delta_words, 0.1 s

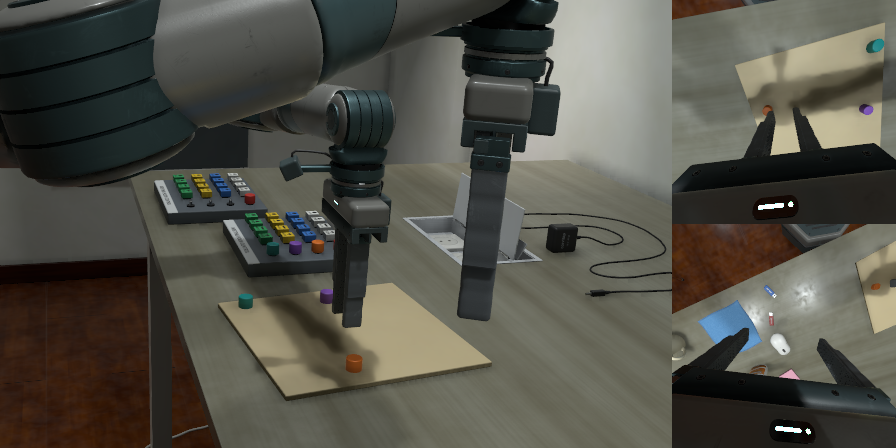R 134 252 670, 0 100 0, 21 0 98, 128. L 38 459 1049, -1 100 1, -30 -1 95, 34. Base. Camera 534, 2 31 95, 100 -5 0

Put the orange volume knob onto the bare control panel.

R right 0 L right 10 down 18 near 35 tipaway 0 B500500500
